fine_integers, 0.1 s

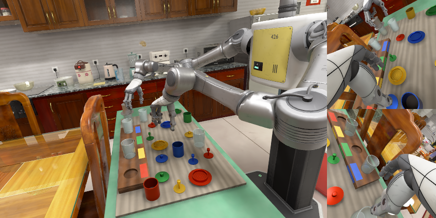R 735 -284 145, 1 0 -100, 80 60 1, 74, tips 11 6 134, 25 95 135, 7 96 135, -11 43 71. L 629 50 152, 2 0 -100, -56 83 -1, 74, tips 11 -6 134, 26 -96 136, 7 -96 136, -11 -43 71. Base. Camera 732 712 485, -14 -92 -37, -97 20 -11
73472,-28429,14498,14078,27998,58,7370,1120,566,13418,2539,9528,13535,710,9583,13541,-1078,4328,7118,62882,5019,15180,-9185,29843,-79,7406,1119,-556,13417,2602,-9577,13590,684,-9587,13557,-1096,-4314,7088,0,0,0

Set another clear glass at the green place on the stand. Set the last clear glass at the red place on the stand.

71530,-31585,13384,13448,28421,15,7357,1167,570,13425,2586,9459,13537,707,9602,13543,-1076,4334,7053,57223,5086,13927,-6924,30650,-32,7419,1162,-535,13420,2599,-9596,13589,680,-9606,13559,-1095,-4330,7058,-1,-10,4
